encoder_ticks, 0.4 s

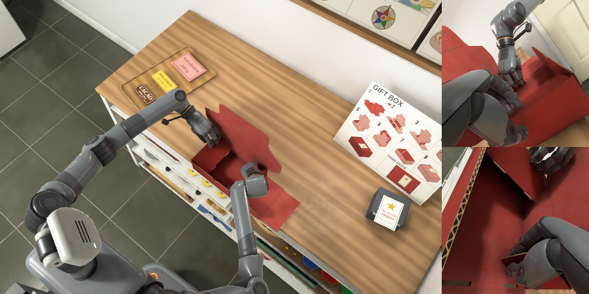R joints 36 36 -46 88 45 -50 -19, 657 -113 841, 26 -16 -95, 52 86 0, 0, tips 17 38 123, 24 51 124, 6 51 123, -13 50 120. L joints 57 30 -35 48 107 -78 -84, 664 111 904, 3 -33 -94, 5 94 -33, 25, tips 17 -26 123, 25 -67 124, 6 -69 124, -14 -68 121. Torso joints 681. Base. Camera 107 -406 2245, 37 30 -88, 59 -81 -3
2461,2457,1530,3045,2564,1482,1830,0,17,38,123,24,51,124,6,51,123,-13,50,120,2692,2394,1653,2589,3268,1161,1098,25,17,-26,123,25,-67,124,6,-69,124,-14,-68,121,681,0,0,2048

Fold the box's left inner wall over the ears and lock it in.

2461,2450,1520,3024,2572,1483,1821,0,21,70,107,23,33,115,6,43,120,-13,49,119,2714,2370,1649,2524,3260,1145,1070,25,17,-26,123,26,-65,125,6,-68,125,-15,-68,121,680,0,0,2048
